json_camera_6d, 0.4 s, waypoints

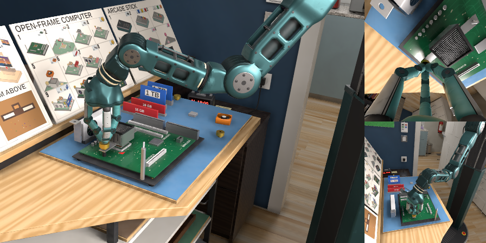R -199 37 1026, -7 91 41, 98 14 -13, 0, tips 0 -8 153, 7 4 153, -7 4 153. Base. Camera 563, 7 -91 -41
{"arm": {"position": [-0.199, 0.037, 1.026], "rotation": [0.177, -0.396, 0.901, 0.982, 0.136, -0.134], "gripper": 0.000, "thumb": [0.000, -0.008, 0.153], "index": [0.007, 0.004, 0.153], "middle": [-0.007, 0.004, 0.153]}, "base": [0.000, 0.000, 0.000]}

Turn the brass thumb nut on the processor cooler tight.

{"arm": {"position": [-0.200, 0.054, 1.033], "rotation": [0.440, -0.339, 0.831, 0.895, 0.240, -0.376], "gripper": 0.000, "thumb": [0.000, 0.004, 0.147], "index": [-0.006, -0.004, 0.145], "middle": [0.006, -0.004, 0.145]}, "base": [0.000, 0.000, 0.000]}
